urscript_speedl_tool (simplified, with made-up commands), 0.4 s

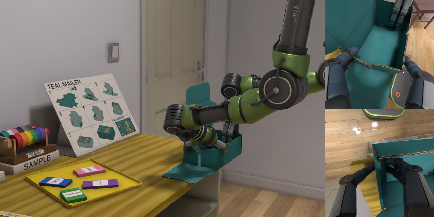R 262 443 1510, -12 99 -11, -50 -15 -85, 20, tips 0 -17 144, 12 20 146, -12 19 146. L 155 416 1349, 19 61 77, 96 4 -28, 105, tips 0 60 146, 12 -54 147, -12 -68 144. Base. Camera 478, 0 20 98, 100 -1 0

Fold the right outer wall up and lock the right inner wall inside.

right: speedl(in_tool([0.001, -0.004, -0.003, -0.28, -0.01, 0.01]), a=5)
right: rq_move(251)
right: set_thumb([0.000, 0.012, -0.006])
right: set_index([0.000, -0.009, -0.003])
right: set_middle([0.000, -0.010, -0.003])
left: speedl(in_tool([0.000, 0.000, 0.000, 0.00, 0.00, 0.00]), a=5)
left: rq_move(78)
left: set_thumb([0.000, -0.022, 0.002])
left: set_index([0.000, 0.019, 0.000])
left: set_middle([0.000, 0.019, 0.000])
set_base([0.000, 0.000, 0.000])
